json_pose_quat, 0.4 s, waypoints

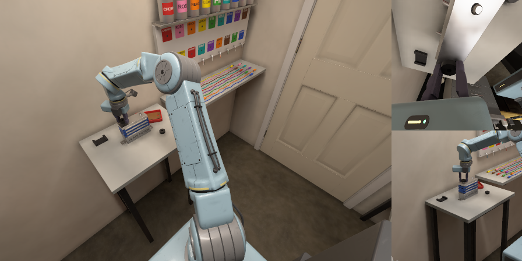R 642 -65 123, 0 0 -100, -81 -59 0, 27. Base. Camera -1 127 635, 52 -50 -69, -70 -72 0
{"arm": {"position": [0.642, -0.065, 0.123], "rotation": [0.001, -0.892, 0.452, -0.001], "gripper": 0.027}, "base": [0.000, 0.000, 0.000]}

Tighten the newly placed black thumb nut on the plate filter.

{"arm": {"position": [0.639, -0.054, 0.123], "rotation": [0.001, -0.634, 0.773, 0.003], "gripper": 0.000}}
